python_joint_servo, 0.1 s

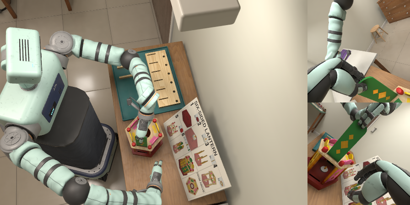R joints 103 45 -133 57 -136 -74 -89, 585 -163 199, -3 32 -95, 7 94 32, 25, tips 13 21 104, 18 58 105, 3 59 105. L joints 78 25 -40 83 113 -94 8, 492 -65 309, -1 -8 -100, -7 99 -8, 0, tips 13 -31 104, 20 -44 106, 6 -44 105. Torso joints 268. Base. Camera 601 -368 1439, -7 38 -92, 97 23 2
right.servo_j([1.791, 0.793, -2.320, 0.999, -2.366, -1.299, -1.551])
right.gripper.move(0.025)
right.move_thumb(0.013, 0.021, 0.104)
right.move_index(0.018, 0.058, 0.105)
right.move_middle(0.003, 0.059, 0.105)
left.servo_j([1.370, 0.430, -0.697, 1.455, 1.978, -1.636, 0.148])
left.gripper.move(0.000)
left.move_thumb(0.013, -0.031, 0.104)
left.move_index(0.020, -0.044, 0.106)
left.move_middle(0.006, -0.044, 0.105)
torso.move(0.268)
base.move(0.000, 0.000, 0.000)

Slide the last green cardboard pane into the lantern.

right.move_middle(0.004, 0.059, 0.105)
left.servo_j([1.351, 0.424, -0.702, 1.457, 1.959, -1.623, 0.134])
left.move_thumb(0.014, -0.040, 0.102)
left.move_index(0.019, -0.039, 0.104)
left.move_middle(0.005, -0.039, 0.103)
